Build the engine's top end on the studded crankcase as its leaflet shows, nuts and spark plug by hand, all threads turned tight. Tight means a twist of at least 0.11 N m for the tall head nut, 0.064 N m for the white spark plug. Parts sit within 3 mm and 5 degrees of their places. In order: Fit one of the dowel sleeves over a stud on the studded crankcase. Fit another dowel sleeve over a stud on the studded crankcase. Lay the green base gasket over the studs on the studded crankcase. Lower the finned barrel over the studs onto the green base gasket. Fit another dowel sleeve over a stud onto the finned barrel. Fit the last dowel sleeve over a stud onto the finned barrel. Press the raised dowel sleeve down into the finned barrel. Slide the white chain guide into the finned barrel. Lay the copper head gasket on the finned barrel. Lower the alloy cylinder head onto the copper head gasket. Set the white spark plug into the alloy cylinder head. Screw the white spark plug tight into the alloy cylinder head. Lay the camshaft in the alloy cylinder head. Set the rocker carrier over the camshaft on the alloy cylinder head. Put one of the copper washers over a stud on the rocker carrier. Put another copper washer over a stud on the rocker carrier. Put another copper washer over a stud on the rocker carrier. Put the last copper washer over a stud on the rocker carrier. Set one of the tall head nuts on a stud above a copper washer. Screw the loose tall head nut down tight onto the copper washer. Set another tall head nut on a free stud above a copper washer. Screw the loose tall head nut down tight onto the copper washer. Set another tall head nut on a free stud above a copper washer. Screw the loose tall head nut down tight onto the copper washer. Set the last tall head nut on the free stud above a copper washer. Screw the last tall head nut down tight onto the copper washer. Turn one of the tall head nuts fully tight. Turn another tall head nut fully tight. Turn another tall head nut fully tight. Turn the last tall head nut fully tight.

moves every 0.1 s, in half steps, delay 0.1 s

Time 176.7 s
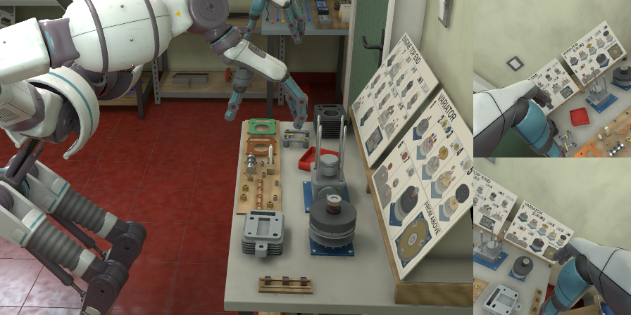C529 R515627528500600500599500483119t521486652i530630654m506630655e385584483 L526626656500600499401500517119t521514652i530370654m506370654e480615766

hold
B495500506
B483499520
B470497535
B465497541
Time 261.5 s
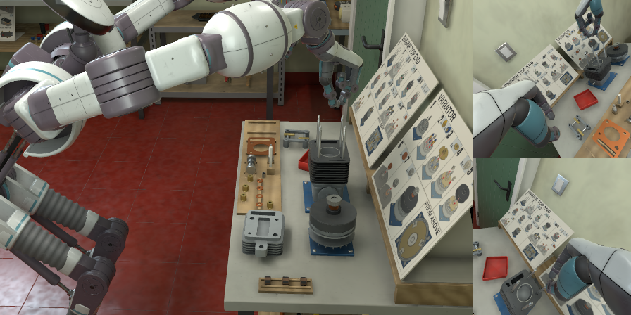C529 R565647585499600500593501537000t521546653i524572655m509556578e449600508 L534649686500600500408500538008t521462653i523422655m508446593e445625787

R511540494
hold
hold
hold
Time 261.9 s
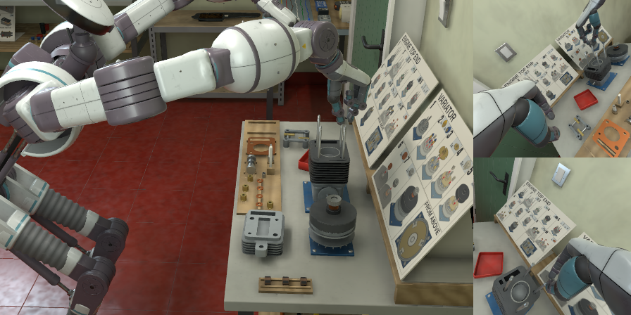C529 R568655583499600500593501537000t521546653i524572655m509556578e451603507 L534649686500600500408500538008t521462653i523422655m508446593e445625787

R500502500
R500504502500500498500
R500506502
R500508502
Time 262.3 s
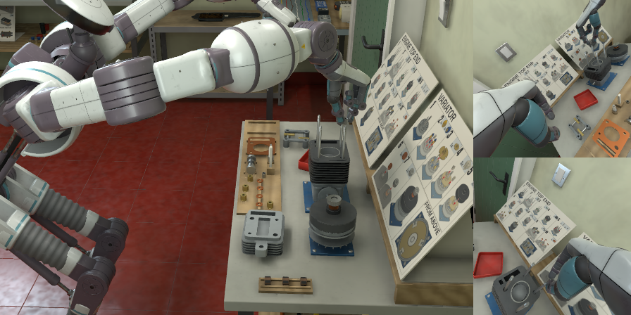C529 R568656583500600500593500537000t521546653i524572655m509556578e451603507 L534649686500600500408500538008t521462653i523422655m508446593e445625787

R500508500
R500510500
R500510500
R500510500
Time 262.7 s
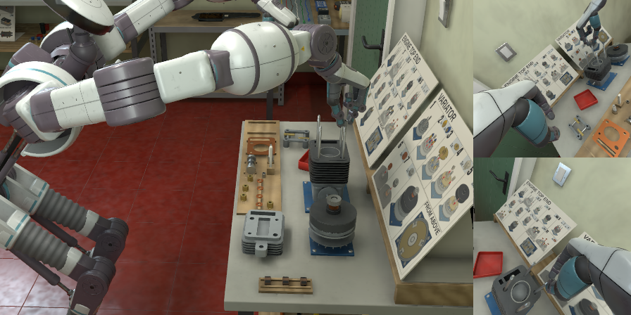C529 R568657583500600500593500537000t521546653i524572655m509556578e451604507 L534649686500600500408500538008t521462653i523422655m508446593e445625787

R500510500
R500510500
R500508500
hold
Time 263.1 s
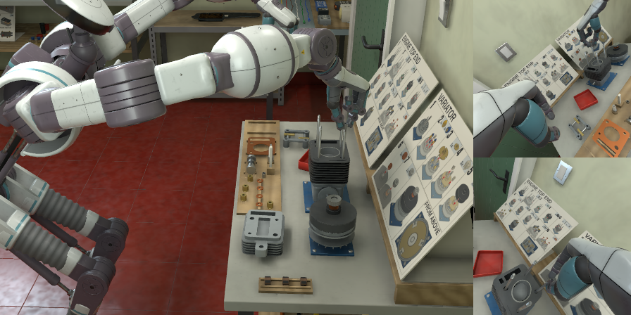C529 R569659583500600500593500537000t521546653i524572655m509556578e451604507 L534649686500600500408500538008t521462653i523422655m508446593e445625787

R500502500
hold
hold
R502512498511500506500
R503526495522500510500
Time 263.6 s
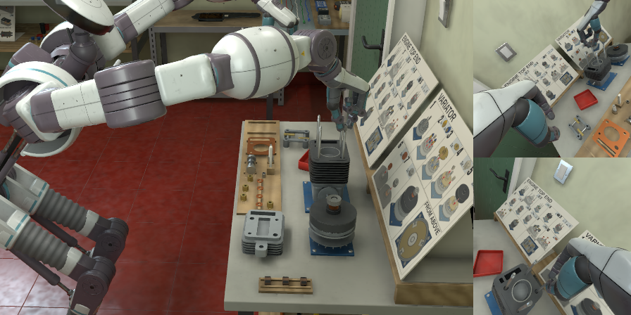C529 R569660583500600500593500537000t521546653i524572655m509556578e451604507 L534649686500600500408500538008t521462653i523422655m508446593e445625787

R504536491529502512500
R504536491529502512500
R503542493525500511500
R501546496520500508500
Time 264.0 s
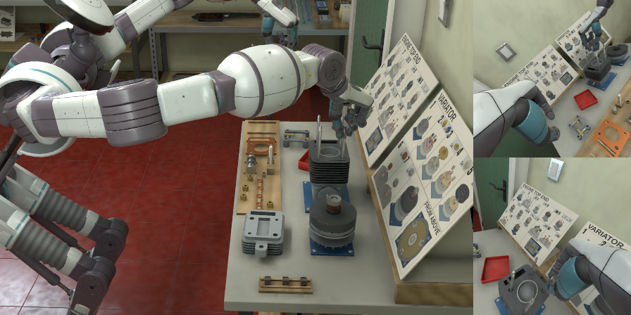C529 R569667583491597520593501537000t521545653i524572655m509556578e452616502 L534649686500600500408500538008t521462653i523422655m508446593e445625787

R502546498513500505500
R500542498
R498536500498500498500e503520495
R498528502493500497500e502506500
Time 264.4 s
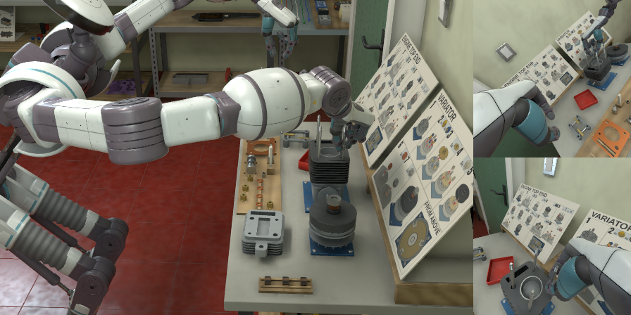C529 R569677583488595528593501537000t521546653i524572655m509556578e453622500 L534649686500600500408500538008t521462653i523422655m508446593e445625787

R500518502493500497500e500498502
hold
hold
R500498500
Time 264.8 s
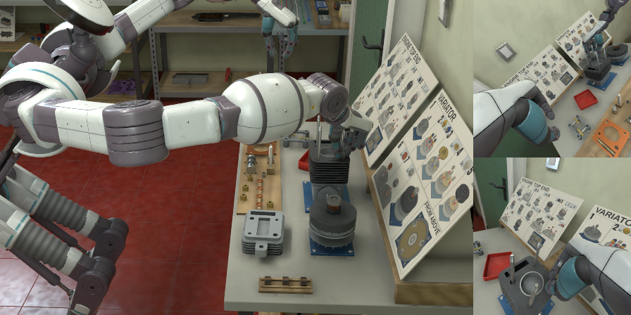C529 R569680583489596524593501537000t521546653i524572655m509556578e453622500 L534649686500600500408500538008t521462653i523422655m508446593e445625787

Rt502504499i501495499
Rt500501500i500498500
Rt500499500i500501500
hold
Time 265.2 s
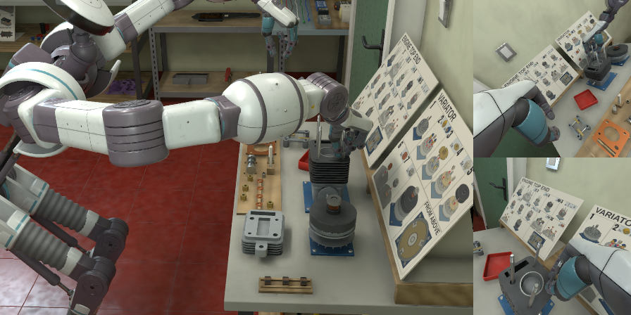C529 R569680583490596524593501537000t521545653i524573655m509556578e453622500 L534649686500600500408500538008t521462653i523422655m508446593e445625787

Rt500499500
Rt500499500i500501500
Rt500497500i499503500
Rt500496500i499505500
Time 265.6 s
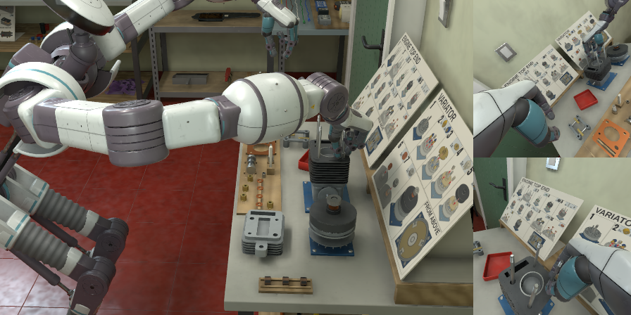C529 R569680583490596524593501537002t521543653i524574655m509556578e453622500 L534649686500600500408500538008t521462653i523422655m508446593e445625787

Rt500495500i499503500m500498503
Rm500499505
Rm500499510
hold
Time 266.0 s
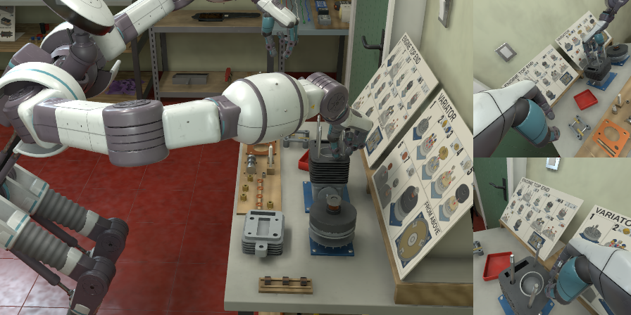C529 R569680583490596524593501537007t521539653i523578655m509554581e453622500 L534649686500600500408500538008t521462653i523422655m508446593e445625787

Rm499500504
Rm499500503
R500496498i500501500
R501482496m500500503
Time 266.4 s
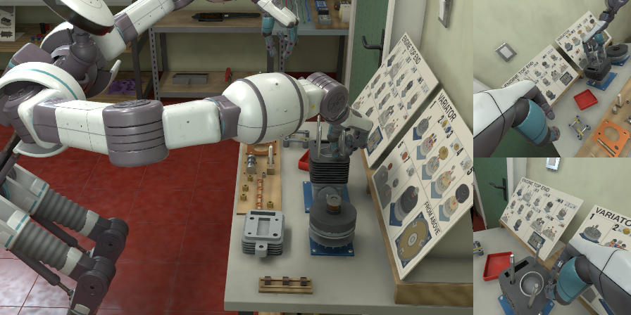C529 R569680583489596524593501537008t521538653i523578655m508554589e453621500 L534649686500600500408500538008t521462653i523422655m508446593e445625787

R504462489m500500503
R509444482
R511436473
R512434469
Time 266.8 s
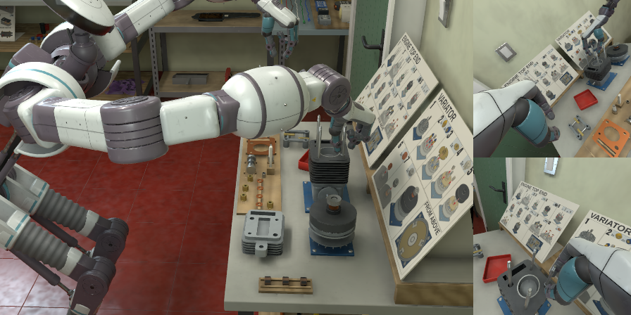C529 R570673581490596524593501537008t521538653i523579655m508554592e452619501 L534649686500600500408500538008t521462653i523422655m508446593e445625787

R516436466
R514442469
R509456476
R505476487
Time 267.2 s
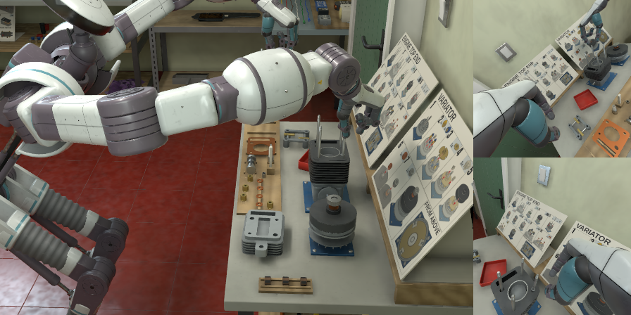C529 R573658573490596524593501537008t521538653i523579655m508554593e452615502 L534649686500600500408500538008t521462653i523422655m508446593e445625787

hold
hold
R500500500
hold
Rt500494501i500507502m500500505
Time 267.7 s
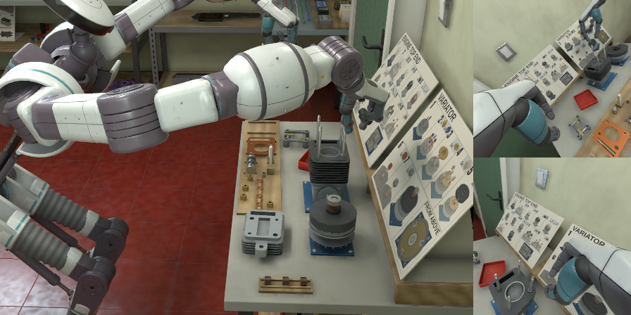C529 R573656572489596524593501537008t521538653i523579655m508554593e452615502 L534649686500600500408500538008t521462653i523422655m508446593e445625787

Rt500479503i501524503m499503523
Rt500462501i500536501m498528550
Rt501458498i505538497m498567553
Rt501469496i506527496m499563535
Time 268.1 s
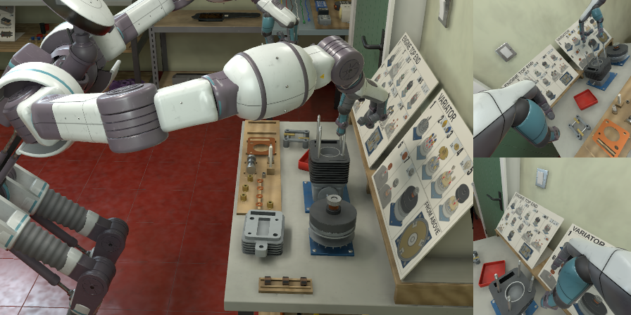C529 R573656572490596524593501537058t521510656i524609658m507567633e452615502 L534649686500600500408500538008t521462653i523422655m508446593e445625787

Rt501483497i505515497m500542510
Rm500520500
hold
R497500496t500503501i500498501m499500500 L499502496500502500500
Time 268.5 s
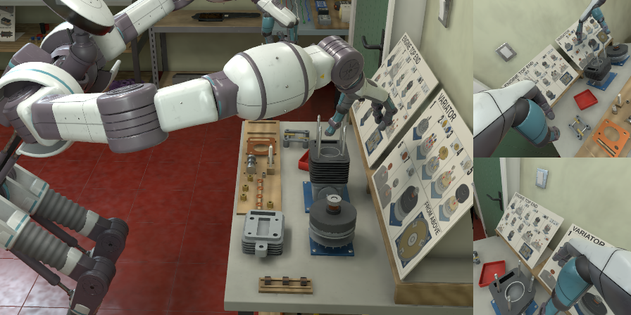C529 R573656572490596524593501537119t522486652i529628654m506627655e452615502 L534649686500600500408500538008t521462653i523422655m508446593e445625787

R482498479498500500500t499506501i500496500m500495500 L495508476500506500500e505492495
R463494459496502499500t500507502i500498501m500499500 L490518451500512500500
R445490438493502497500t500503501m500499500 L483526426500520500500
R434490426491502496500t500501500i501499500e429506443 L482532410500526500500
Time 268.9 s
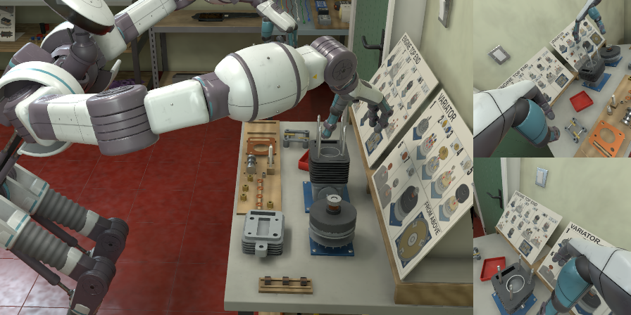C529 R566655564491597521593501536113t522493654i529626655m506626655e444614496 L532653677500600500412500547008t521462653i523422655m508446593e449624784

R429488421489504496500t500504501i500496501m500497500e423508442 L481536404498532500500
R427490421489504496500t500508501i500494501m500497500e419508445 L481540404498534500500
R425488421487504497500t500499500i500501500m501500500e418510449 L481542406498534500500
R424488419487504498500t500496499i500502499m500501500e419516453 L481544404498534500500
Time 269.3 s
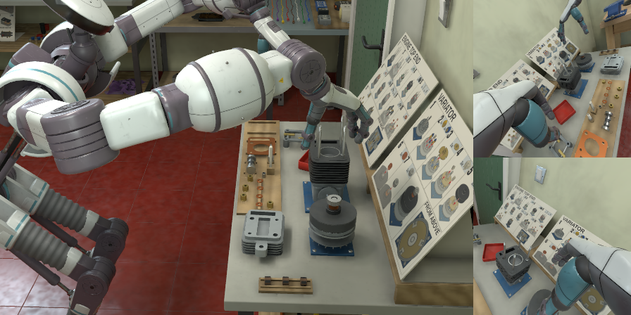C529 R552653549495599514594500533104t522498655i530621656m506623655e431616486 L528660659500600500423500564008t521462653i523422655m508446593e457625778

R426488419487504498500m500501500 L482546404498536500500
R428488419487502498500 L483550406500536500500e551518451
R429490421489502498500 L484554409500534500500e550518447
R432490424489504498500 L482556412498534500500e549526447
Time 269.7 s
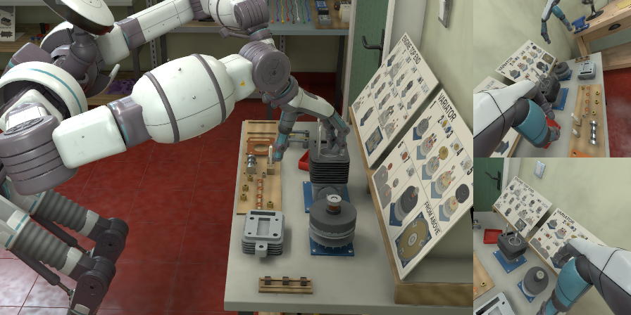C529 R535650529498600505595500531111t521492653i530624655m506624655e409622474 L523672636500600500445500584008t522462653i523422655m508446593e471629765

R442492436491502498500 L483564418498534500500e547536448
R458494453494502499500 L485572427498532500500e543540449
R479498476 L491576445498526500500e533544461
R494498493498500502500 L493578465498518500500e522544475
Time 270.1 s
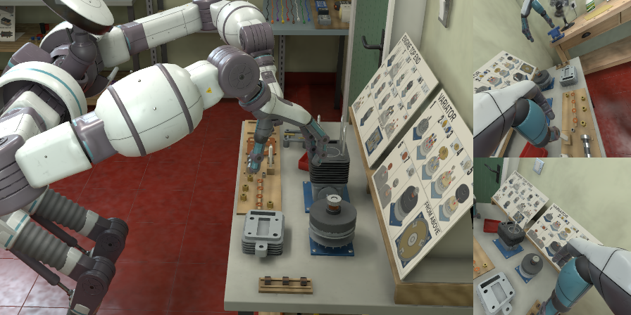C529 R525649519500600501596499529111t521492653i530624655m506624655e400626471 L520684621499600500464500593008t522462653i523422655m508446593e478635756

L497572484498510500500e510536490
L499566496
L500560500
L498554500
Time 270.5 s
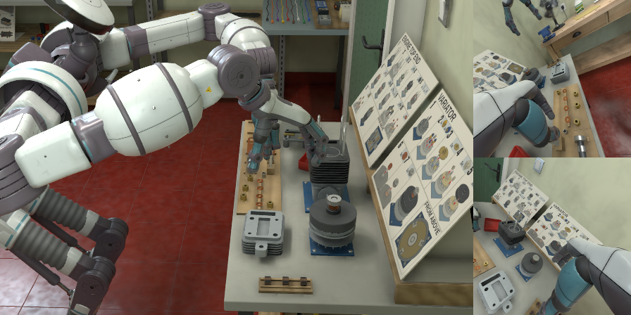C529 R525649519499600500596500529111t521492653i530624655m506624655e399626471 L519701618499600499471501596008t522462653i523422655m508446593e482645752

L500532500
hold
hold
hold
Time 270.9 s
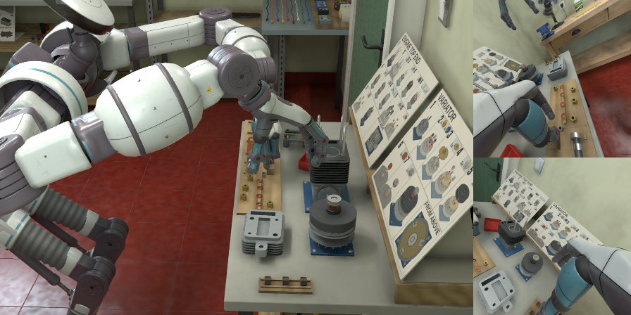C529 R525649519499600500596501529111t521492653i530624655m506624655e399626471 L519705618499600499471501596008t522462653i523422655m508446593e482647753

L498524500
L498546500e502516498
L498552500
L500538500
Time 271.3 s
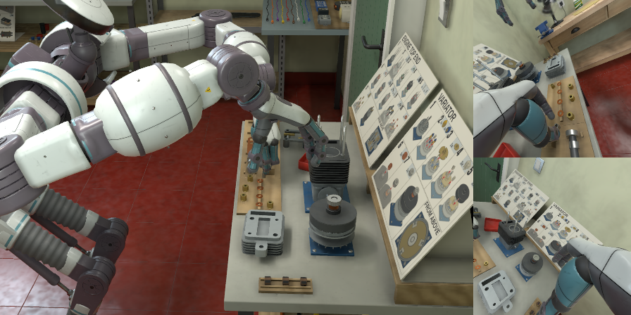C529 R525649519499600500596501529111t521492653i530624655m506624655e399627471 L519713618499600499471501596008t522462653i523422655m508446593e482650753

L498522500
hold
hold
L500502500
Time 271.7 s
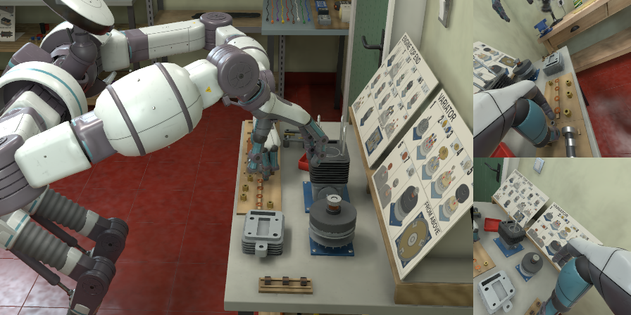C529 R525649519499600500596500529111t521492653i530624655m506624655e399626471 L519715618499600499471501596008t522462653i523422655m508446593e482652753

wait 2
Lt500495500i500502500
Lt500494500i501504500
hold
Lt500494499i501504500
Lt500494499i500504500
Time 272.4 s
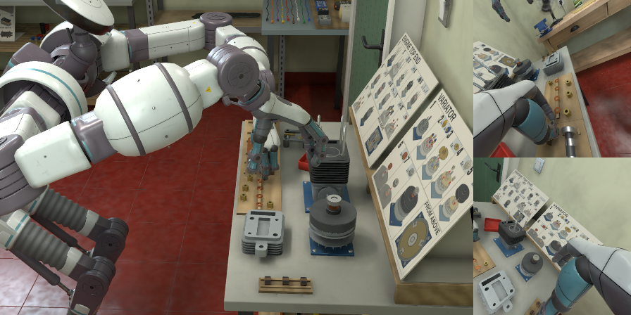C529 R525649519499600500596500529111t521492653i530624655m506624655e399627471 L519715618499600499471501596002t522458654i524425655m508446593e482652753

Lt500495500
Lt500499500i500501500m500500499
Lt501496498i501504498m500500497
Lt501494497i501507497m500501496
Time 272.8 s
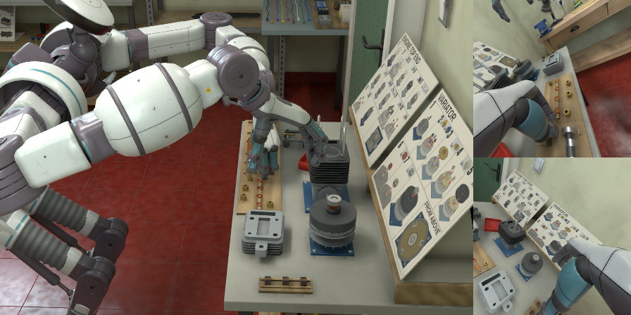C529 R525649519499600500596500529111t521492653i530624655m506624655e399627471 L519715618499600499471501596000t521455654i524427655m508446593e482652753

Lm500500496
Lt501493498m500500496
Li501506499m500500496
Lm500500496
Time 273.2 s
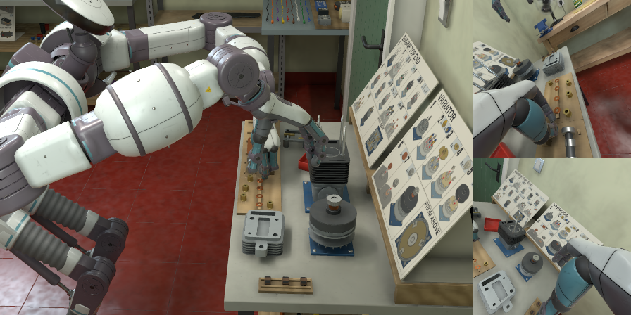C529 R525649519499600500596501529111t521492653i530624655m506624655e399627471 L519715618499600499471501596000t521454653i524428654m509446588e482652753

Lm500500496
hold
L500492500502498500500m500500496
L500476500502496500500
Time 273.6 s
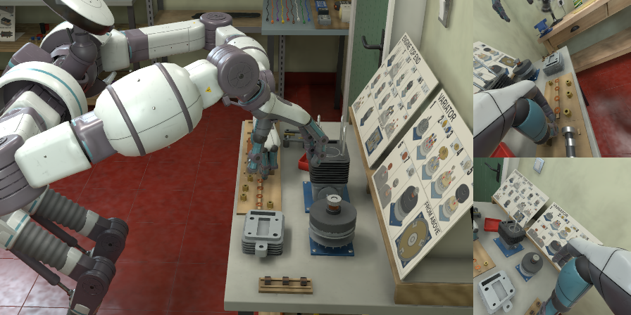C529 R525649519499600500596501529111t521492653i530624655m506624655e399627471 L519715618499600499470501596000t521454653i524428655m509446583e482652753

L502454498500490500500m500500497
L502436498500482500500m500499498e500458498
L502430498500474500500e498452500
L502432498500466500500e498454498
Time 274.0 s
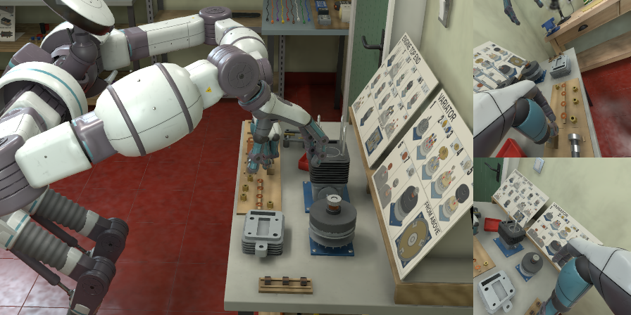C529 R525649519499600500596501529111t521492653i530624655m506624655e399627471 L519705618499600500461500592000t521454653i524428655m509445580e482647753

L505436497500464500500e499452494
L507436496500464500500
L507438496500464500500
L507438496502464500500
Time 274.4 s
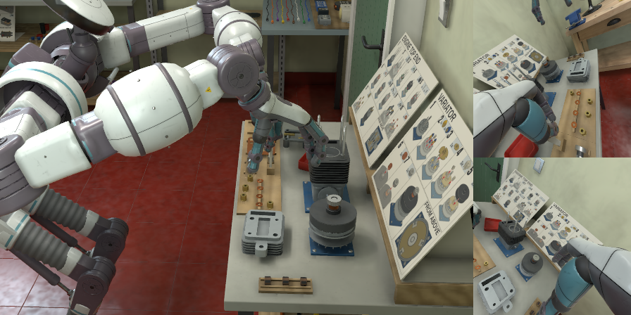C529 R525649519499600500596501529111t521492653i530624655m506624655e399627471 L520691617499600499438500578000t521454653i524428655m509445579e481637752

L509438496502464500500
L511436494500464498500e503450475
L513438491500464498500e503444467
L517440493502462500500
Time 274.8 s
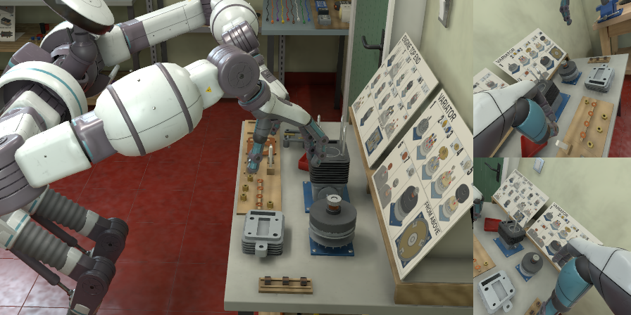C529 R525649519499600500596501529111t521492653i530624655m506624655e399626471 L523677616499600498419500559000t521454653i524428655m509445579e482627747

L518442490502462500500
L522440487502464500500
L524444487502464500500
L530446486502464500500e505452452
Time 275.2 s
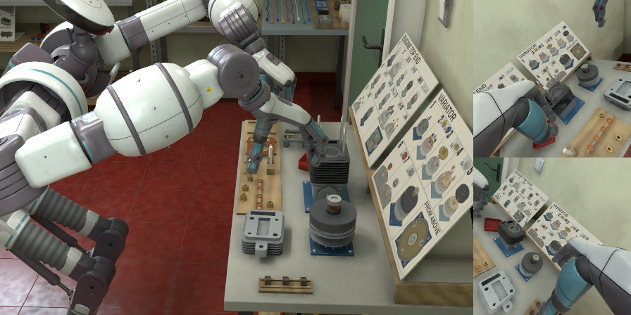C529 R525649519499600500596501529111t521492653i530624655m506624655e399627471 L528663613499600499405499531000t521454653i524428655m509445579e484615737

L534450485502464500500e503450446
L535452483502464500500
L539458480502464498500
L544462477502464498500
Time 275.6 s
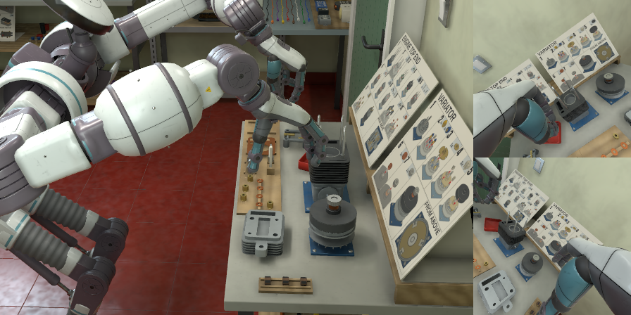C529 R525649519499600500596501529111t521492653i530624655m506624655e399626471 L536653610499600499400499504000t521454653i524428655m509445579e485606725

L548472476500464500500
L552482473500464500500e508478427
L554500473502464498500
L556516472502466498500
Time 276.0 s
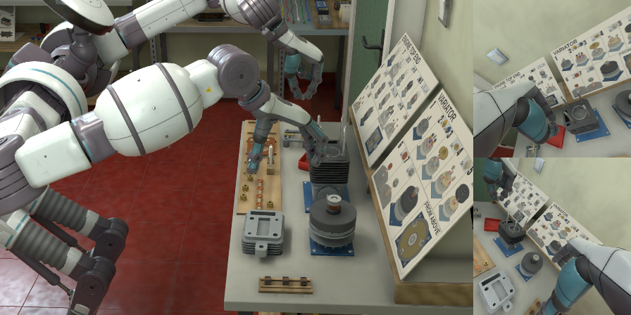C529 R525649519499600500596501529111t521492653i530624655m506624655e399627471 L545649605498600498402498480000t521454653i524428655m509445579e486602714

L548532476502474500500
L534540485502482500500
L519530492500490498500
L506514499
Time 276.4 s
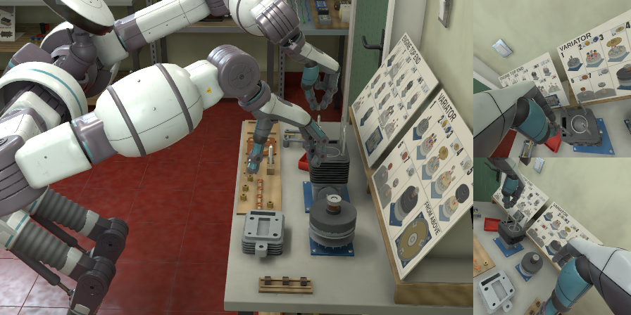C529 R525649518499600500596501529111t521492653i530624655m506624655e399627471 L554655601498600499407498463000t521454653i524428655m509445579e489605700

hold
hold
hold
hold
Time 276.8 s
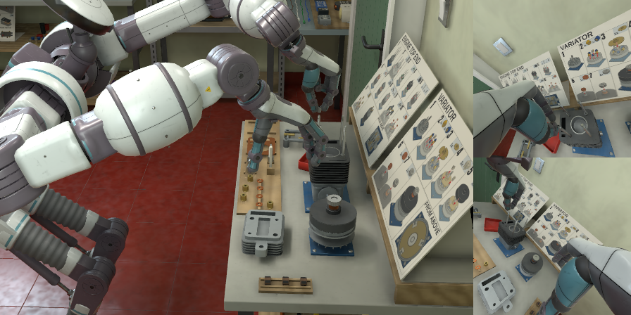C529 R525649519499600500596500529111t521492653i530624655m506624655e399627471 L554656601499600499407499462000t521454653i524428655m509445579e489606700

hold
L502500500
hold
hold
hold
